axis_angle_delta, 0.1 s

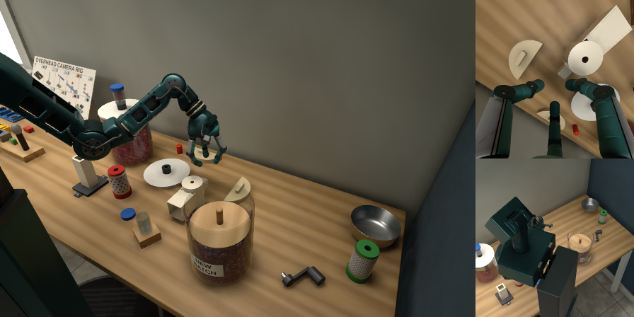R 216 -467 138, -2 -5 -100, 34 94 -5, 40, tips 0 -28 153, 25 14 152, -24 14 153. Base. Camera -533 -532 671, 81 -3 -58, -4 -100 0

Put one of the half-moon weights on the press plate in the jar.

position: -0.8 -5.3 -0.8; rotation: -0.16 0.09 -0.98 4.0; gripper: 4.0; thumb: 0.0 0.0 0.0; index: 0.0 0.0 0.1; middle: 0.0 0.0 0.0
base: 0.0 0.0 0.0
